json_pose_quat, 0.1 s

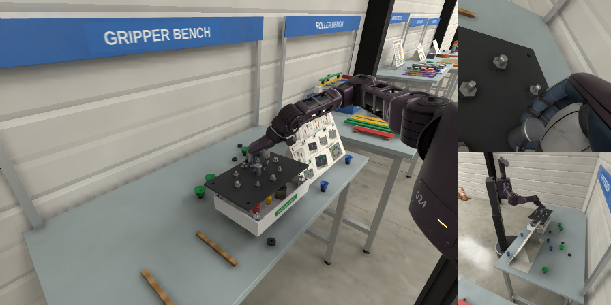R 429 -342 199, 0 0 -100, 100 6 0, 15, tips 13 23 104, 20 50 105, 4 50 105, -9 36 47, -17 32 46. Base. Camera 430 363 635, 12 -87 -47, -99 -12 -3
{"arm": {"position": [0.429, -0.342, 0.199], "rotation": [0.003, 0.685, 0.729, 0.001], "gripper": 0.015, "thumb": [0.013, 0.023, 0.104], "index": [0.020, 0.050, 0.105], "middle": [0.004, 0.050, 0.105], "ring": [-0.009, 0.036, 0.047], "little": [-0.017, 0.032, 0.046]}, "base": [0.000, 0.000, 0.000]}

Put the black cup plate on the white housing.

{"arm": {"position": [0.407, -0.369, 0.193], "rotation": [0.001, 0.686, 0.728, -0.001], "gripper": 0.000, "thumb": [0.014, 0.038, 0.100], "index": [0.019, 0.041, 0.102], "middle": [0.004, 0.042, 0.102]}}
